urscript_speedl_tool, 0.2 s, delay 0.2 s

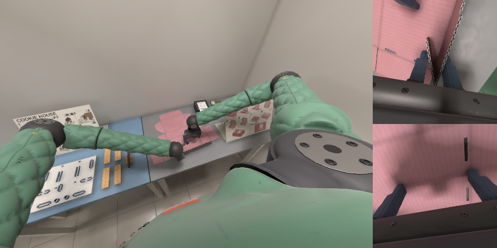R 44 814 520, 0 100 0, 90 0 43, 109. L -47 778 389, 6 92 38, 46 32 -83, 26. Base. Head -29 50. Camera 829, 0 77 64, 100 0 0

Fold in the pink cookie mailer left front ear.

speedl(in_tool([0.000, 0.002, 0.001, 0.00, 0.00, 0.00]), a=5) # right
rq_move(0) # right
speedl(in_tool([0.014, 0.003, -0.002, -0.11, -0.02, -0.02]), a=5) # left
rq_move(228) # left
set_base([0.000, 0.000, 0.00])
set_head([0.00, 0.00])
